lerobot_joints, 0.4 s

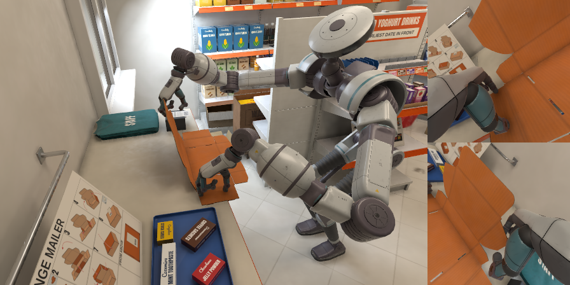R joints 112 35 -50 90 64 -94 19, 855 -160 989, -13 -7 -99, 91 39 -15, 30, tips 24 23 133, 25 93 135, 9 54 93. L joints 84 49 -41 115 42 -88 46, 766 236 822, 1 0 -100, -100 -1 -1, 51, tips 21 -9 153, 22 -107 155, 9 -54 93. Torso joints 278. Base. Camera 916 999 1509, -18 -84 -52, -97 23 -3
{"right_j1.pos": 111.7, "right_j2.pos": 34.8, "right_j3.pos": -49.8, "right_j4.pos": 89.5, "right_j5.pos": 64.3, "right_j6.pos": -94.5, "right_j7.pos": 19.3, "right_grip.pos": 25, "right_thumb_x.pos": 24.4, "right_thumb_y.pos": 23.4, "right_thumb_z.pos": 133.1, "right_index_x.pos": 24.8, "right_index_y.pos": 92.6, "right_index_z.pos": 134.8, "right_middle_x.pos": 8.6, "right_middle_y.pos": 54.5, "right_middle_z.pos": 92.9, "left_j1.pos": 84.0, "left_j2.pos": 48.6, "left_j3.pos": -41.3, "left_j4.pos": 115.1, "left_j5.pos": 42.4, "left_j6.pos": -87.8, "left_j7.pos": 46.3, "left_grip.pos": 43, "left_thumb_x.pos": 21.2, "left_thumb_y.pos": -9.4, "left_thumb_z.pos": 153.1, "left_index_x.pos": 21.8, "left_index_y.pos": -106.8, "left_index_z.pos": 154.8, "left_middle_x.pos": 8.5, "left_middle_y.pos": -54.3, "left_middle_z.pos": 93.1, "t1.pos": 278.1, "forward.pos": 0.0, "left.pos": 0.0, "turn_left.pos": 0.0}

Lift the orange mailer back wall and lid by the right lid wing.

{"right_j1.pos": 108.7, "right_j2.pos": 37.0, "right_j3.pos": -44.2, "right_j4.pos": 88.3, "right_j5.pos": 83.3, "right_j6.pos": -94.6, "right_j7.pos": -18.1, "right_grip.pos": 24, "right_thumb_x.pos": 24.6, "right_thumb_y.pos": 23.9, "right_thumb_z.pos": 133.7, "right_index_x.pos": 24.8, "right_index_y.pos": 90.2, "right_index_z.pos": 134.0, "right_middle_x.pos": 8.6, "right_middle_y.pos": 53.8, "right_middle_z.pos": 92.4, "left_j1.pos": 83.0, "left_j2.pos": 48.5, "left_j3.pos": -42.0, "left_j4.pos": 114.6, "left_j5.pos": 41.6, "left_j6.pos": -87.1, "left_j7.pos": 46.2, "left_grip.pos": 47, "left_thumb_x.pos": 22.1, "left_thumb_y.pos": -4.4, "left_thumb_z.pos": 153.1, "left_index_x.pos": 21.8, "left_index_y.pos": -107.8, "left_index_z.pos": 153.8, "left_middle_x.pos": 8.5, "left_middle_y.pos": -54.4, "left_middle_z.pos": 93.4, "t1.pos": 277.4, "forward.pos": 0.1, "left.pos": 0.0, "turn_left.pos": 0.0}
